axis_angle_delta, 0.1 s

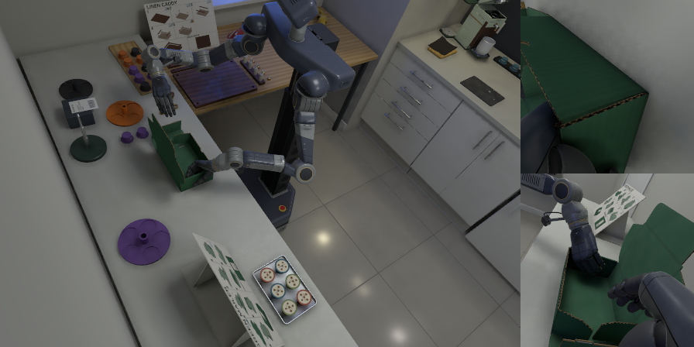R 497 -178 164, -17 32 -93, 30 92 26, 96, tips 15 -12 123, 21 105 124, 4 105 126, -13 104 122, -29 101 104. L 544 155 27, 74 19 -64, 0 96 28, 7, tips 11 -37 123, 21 -60 124, 4 -57 126, -12 -57 121, -27 -61 109. Base. Camera 964 964 1334, -43 -44 -79, -84 52 16

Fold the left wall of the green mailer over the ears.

right position: 0.0 -0.1 -0.1; rotation: 0.43 -0.47 -0.77 0.3; gripper: 9.5; thumb: 0.0 0.5 0.1; index: 0.0 -0.5 0.1; middle: 0.0 -0.2 0.0; ring: 0.1 0.0 0.0; little: 0.1 0.1 0.0
left position: 0.1 0.0 -0.6; rotation: 0.97 -0.04 0.22 0.7; gripper: 0.0; thumb: -0.1 -0.9 -0.3; index: 0.0 0.7 -0.2; middle: 0.0 0.1 0.0; ring: 0.0 0.0 0.0; little: 0.0 0.0 0.0
